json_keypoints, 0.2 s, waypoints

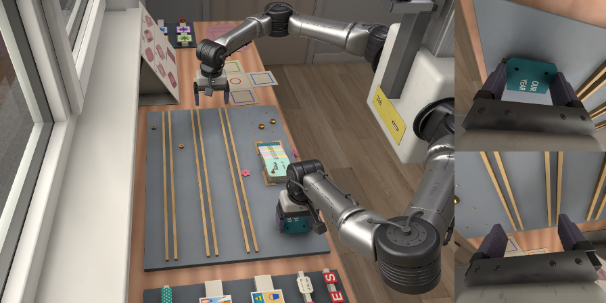R 581 -250 115, 0 0 -100, 100 5 0, 88. L 378 225 41, 0 0 -100, 100 8 0, 75. Base. Camera 638 891 894, -8 -74 -66, -100 8 3
{"right": {"points": [581.1, -250.4, 234.5, 526.8, -253.0, 114.7, 634.7, -247.5, 114.4]}, "left": {"points": [377.6, 225.3, 160.8, 425.2, 229.2, 40.8, 330.2, 221.3, 40.7]}, "base": [0.0, 0.0, 0.000]}

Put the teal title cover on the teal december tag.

{"right": {"points": [581.2, -250.4, 234.6, 526.9, -252.6, 114.8, 634.8, -247.3, 114.5]}, "left": {"points": [377.7, 218.2, 194.8, 422.3, 221.9, 74.8, 333.3, 214.5, 74.7]}, "base": [0.0, -0.1, 0.000]}
